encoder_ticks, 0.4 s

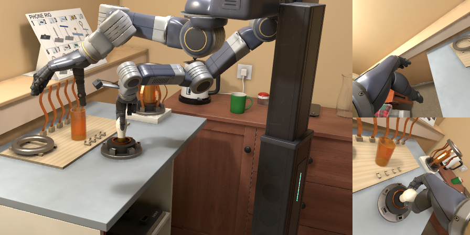R joints -35 51 -46 55 -1 -110 109, 450 128 108, 1 1 -100, 70 -71 0, 33, tips 14 21 124, 24 68 125, 7 68 125, -10 42 56, -22 42 51. L joints 10 94 84 121 -48 -101 -96, 311 518 322, 18 10 -98, -86 -47 -20, 96, tips 15 12 123, 21 -106 124, 4 -106 125, -13 -107 122, -28 -104 102. Torso joints 710. Base. Camera -532 1236 637, 53 -79 -32, -82 -57 4
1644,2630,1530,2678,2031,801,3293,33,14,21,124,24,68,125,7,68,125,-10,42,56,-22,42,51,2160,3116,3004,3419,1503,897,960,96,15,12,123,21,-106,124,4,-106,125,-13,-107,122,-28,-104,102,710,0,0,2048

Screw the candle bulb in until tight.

1522,2760,1683,2355,2070,758,3580,18,17,38,121,23,61,124,6,61,123,-11,42,56,-22,42,51,2158,3116,3004,3421,1502,897,960,96,15,12,123,21,-106,124,4,-106,125,-13,-107,122,-28,-104,102,710,0,0,2048
